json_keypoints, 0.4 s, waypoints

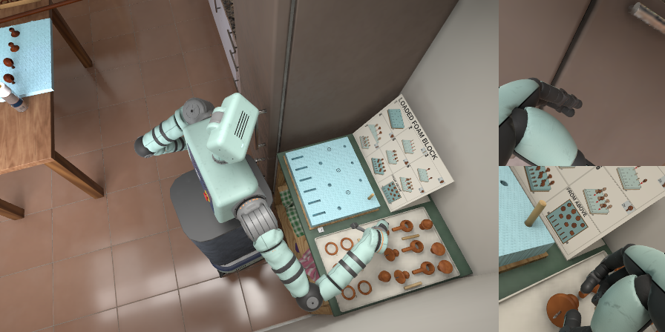R 460 -406 959, 1 5 -100, 98 20 2, 12, tips 14 22 91, 14 57 91, 5 37 62. L 83 384 693, 17 29 -94, -98 8 -16, 81, tips 13 10 103, 18 -89 104, 3 -90 105. Base. Camera -73 -481 2216, 15 39 -91, 90 -43 -3
{"right": {"points": [459.4, -412.4, 1078.4, 444.7, -409.4, 958.3, 475.9, -402.9, 958.8], "thumb": [14.4, 22.2, 90.6], "index": [14.3, 56.8, 91.3], "middle": [5.4, 36.5, 62.2]}, "left": {"points": [62.0, 349.0, 805.6, 33.2, 387.4, 684.6, 132.2, 379.8, 700.5], "thumb": [12.8, 10.3, 103.3], "index": [17.8, -89.0, 104.3], "middle": [3.4, -89.5, 105.2]}, "base": [0.0, 0.0, 0.000]}

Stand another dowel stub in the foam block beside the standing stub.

{"right": {"points": [423.9, -490.1, 1026.6, 412.8, -443.6, 915.4, 444.5, -446.3, 915.7], "thumb": [14.1, 22.5, 91.1], "index": [14.3, 56.4, 91.5], "middle": [5.3, 36.7, 62.3]}, "left": {"points": [61.7, 348.9, 805.6, 32.8, 387.2, 684.7, 131.9, 379.6, 700.5]}, "base": [-0.1, 0.0, 0.000]}
